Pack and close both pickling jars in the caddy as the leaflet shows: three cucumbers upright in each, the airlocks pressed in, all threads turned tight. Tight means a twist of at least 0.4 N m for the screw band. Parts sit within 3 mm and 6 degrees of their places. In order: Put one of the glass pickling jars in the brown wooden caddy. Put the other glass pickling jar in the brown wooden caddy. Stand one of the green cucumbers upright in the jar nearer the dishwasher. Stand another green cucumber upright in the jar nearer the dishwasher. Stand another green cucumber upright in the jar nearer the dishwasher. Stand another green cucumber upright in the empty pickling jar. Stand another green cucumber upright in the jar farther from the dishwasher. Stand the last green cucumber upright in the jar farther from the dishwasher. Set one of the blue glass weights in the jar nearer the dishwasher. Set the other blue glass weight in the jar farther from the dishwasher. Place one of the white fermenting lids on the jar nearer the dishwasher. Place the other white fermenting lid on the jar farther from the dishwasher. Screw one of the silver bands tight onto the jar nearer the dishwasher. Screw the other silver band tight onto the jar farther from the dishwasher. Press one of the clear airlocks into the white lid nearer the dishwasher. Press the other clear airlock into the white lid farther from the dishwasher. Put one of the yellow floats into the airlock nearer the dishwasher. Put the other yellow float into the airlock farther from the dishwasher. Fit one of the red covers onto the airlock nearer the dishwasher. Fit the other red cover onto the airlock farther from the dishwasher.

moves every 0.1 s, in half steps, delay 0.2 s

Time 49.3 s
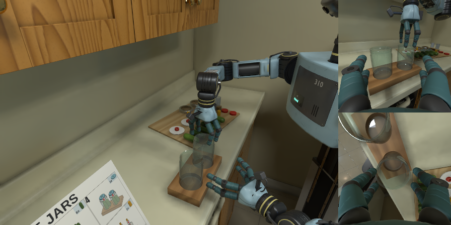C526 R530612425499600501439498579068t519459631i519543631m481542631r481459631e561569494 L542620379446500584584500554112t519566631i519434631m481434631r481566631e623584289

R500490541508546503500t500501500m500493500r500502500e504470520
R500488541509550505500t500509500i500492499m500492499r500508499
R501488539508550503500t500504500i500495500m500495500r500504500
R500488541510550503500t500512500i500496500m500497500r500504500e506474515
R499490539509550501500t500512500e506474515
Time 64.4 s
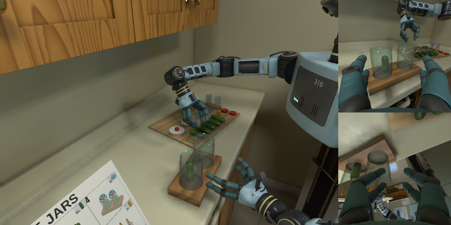C526 R529611446545585473574481564036t518474631i519526631m481526631r481473631e567568506 L542620379446500584584500554112t519566631i519434631m481434631r481566631e623584289

R522546549536476524500
R522550549534478525500
R522554549534478525500
R522556547531480522500e515496522
R522554547525482520500e515498520
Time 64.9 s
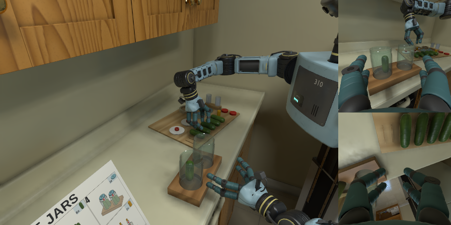C526 R533620457531595502567476570036t518474631i519526631m481526631r481473631e569567511 L542620379446500584584500554112t519566631i519434631m481434631r481566631e623584289

R520552544519488516500e517504521
R519548540513492512500
R517546530
R514542523
R509530511501498502500
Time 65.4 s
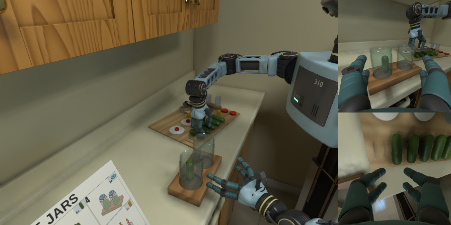C526 R536632466518596520563473573036t518474631i519526631m481526631r481473631e573568515 L542620379446500584584500554112t519566631i519434631m481434631r481566631e623584289

hold
hold
R503500501500500500500
hold
hold
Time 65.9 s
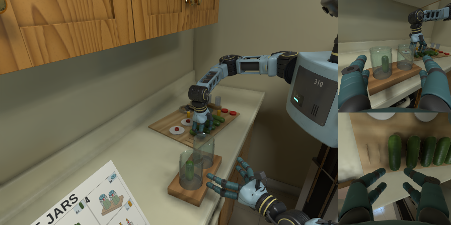C526 R537636468518596520563473573036t518474631i519526631m481526631r481473631e574569516 L542620379446500584584500554112t519566631i519434631m481434631r481566631e623584289

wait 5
R502498499
hold
hold
R506518504
R507536508501502502500
R511548511
R511548511
R510540509
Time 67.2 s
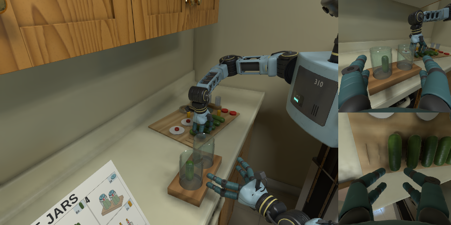C526 R537639468518596520563473573036t518474631i519526631m481526631r481473631e574571516 L542620379446500584584500554112t519566631i519434631m481434631r481566631e623584289

R507530508
hold
R503508503
hold
R503500501t500506500i500493500m500494500r500507500
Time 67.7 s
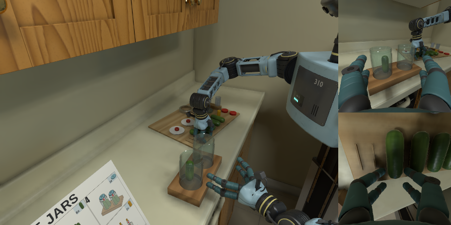C526 R539646470517596520564473572036t518474631i519526631m481526631r481473631e575573517 L542620379446500584584500554112t519566631i519434631m481434631r481566631e623584289

Rt500502499i500497499m500497499r500504499
Rt500505499i500491498m500491498r500509498
Rt500509498i500486496m500486496r500514496
Rt500511497i500483495m500484495r500516495
Rt500508498i500487496m500491497r500510497
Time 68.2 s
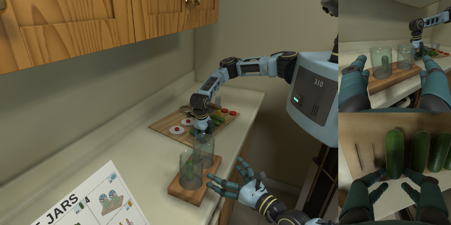C526 R539646470517596520564473572027t518478630i519521630m481520630r481480630e575573517 L542620379446500584584500554112t519566631i519434631m481434631r481566631e623584289

Rt500510497i500486495m500494498r500506498
hold
Ri500486495m500498500
Ri500485495
Rt500510497m500498500r500502499
hold
Ri500484495m500498499
R503486501
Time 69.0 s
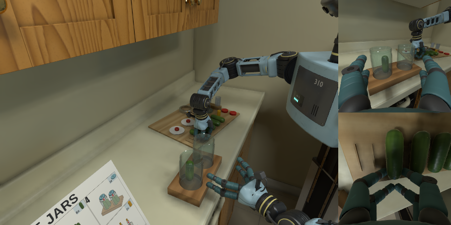C526 R539646470517596520564473572023t518480630i519520630m481507627r481493627e575573517 L542620379446500584584500554112t519566631i519434631m481434631r481566631e623584289

R503462501
R498436490497502497500
R490420471493506494500
R484414455487510488500
R477418443477516481500
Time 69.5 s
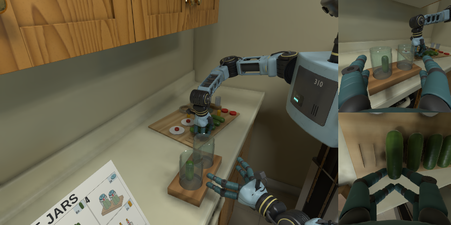C526 R538637467519597518564474572023t518480630i519520631m481507627r481493627e575570517 L542620379446500584584500554112t519566631i519434631m481434631r481566631e623584289

R475424439471520477500
R476430441466524475500
R477434443463524474500
R477436444462524475500
R479438444462524477500
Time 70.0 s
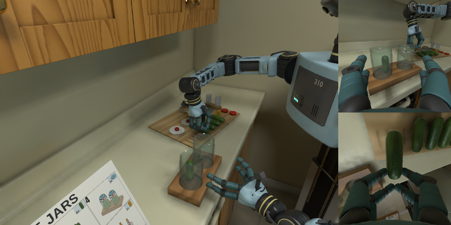C526 R533622455536593494571477567023t518480630i519519631m481507627r481493627e570568511 L542620379446500584584500554112t519566631i519434631m481434631r481566631e623584289

R479438444463526478500
R478436442461526479500
R478436442459526480500
R478436442459526480500
R478438442460524482500
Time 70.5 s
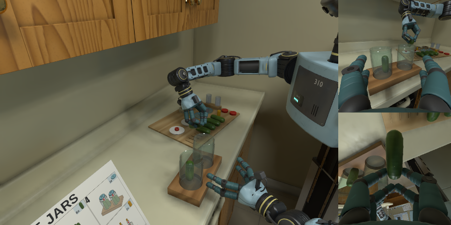C526 R528609442545581463579483559023t518480630i519519631m481507627r481493627e567569507 L542620379446500584584500554112t519566631i519434631m481434631r481566631e623584289

R478440442459524484500
R478442440459524484500
R480446441457526485500
R479450439457526485500
R479454439456526488500
